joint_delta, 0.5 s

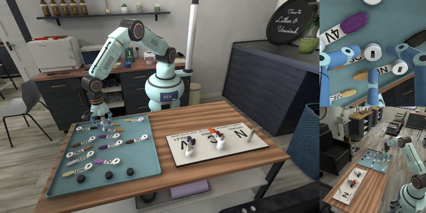R joints 49 50 78 5 49 109, 384 -458 38, 0 0 -100, -95 -32 0, 44, tips 0 -30 146, 26 15 146, -26 15 147. Torso joints 309. Base. Camera 1097 -277 567, -83 16 -53, 21 98 -3

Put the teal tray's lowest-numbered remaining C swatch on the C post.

R499517500501483499501t500500500i500501500m499500500 B500500500
